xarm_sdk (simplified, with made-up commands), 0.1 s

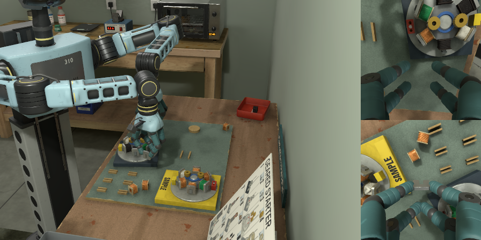R 523 40 120, 0 0 -100, -98 -18 0, 18, tips 19 -16 129, 19 18 130, -19 5 130, -19 -4 131. L 375 191 115, 1 1 -100, -82 -57 -2, 30, tips 18 23 131, 19 -23 131, -19 -23 131, -19 23 131. Base. Camera 1252 -618 733, -60 66 -46, 74 67 -1
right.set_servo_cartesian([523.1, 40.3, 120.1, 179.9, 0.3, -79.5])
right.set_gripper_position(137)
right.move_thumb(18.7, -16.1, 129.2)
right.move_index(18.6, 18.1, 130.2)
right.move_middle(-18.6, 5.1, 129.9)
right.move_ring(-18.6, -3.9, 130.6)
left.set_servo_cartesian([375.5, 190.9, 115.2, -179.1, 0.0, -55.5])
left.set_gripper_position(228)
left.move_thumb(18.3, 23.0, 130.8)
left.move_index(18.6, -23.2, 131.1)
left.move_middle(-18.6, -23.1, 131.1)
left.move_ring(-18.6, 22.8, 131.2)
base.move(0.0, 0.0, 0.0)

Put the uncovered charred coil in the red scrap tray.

right.set_servo_cartesian([523.9, 40.3, 120.3, 180.2, 0.1, -79.5])
right.set_gripper_position(26)
right.move_thumb(18.7, 12.2, 112.6)
right.move_index(18.6, -25.0, 100.1)
right.move_middle(-18.6, -33.1, 95.5)
right.move_ring(-18.6, 35.7, 93.8)
left.set_servo_cartesian([350.3, 151.9, 104.1, -179.9, -0.3, -49.8])
left.set_gripper_position(225)
left.move_thumb(18.3, 22.9, 130.9)
left.move_index(18.6, -22.7, 131.0)
left.move_middle(-18.6, -23.3, 131.0)
left.move_ring(-18.6, 22.1, 131.3)
base.move(0.0, -0.1, 0.0)
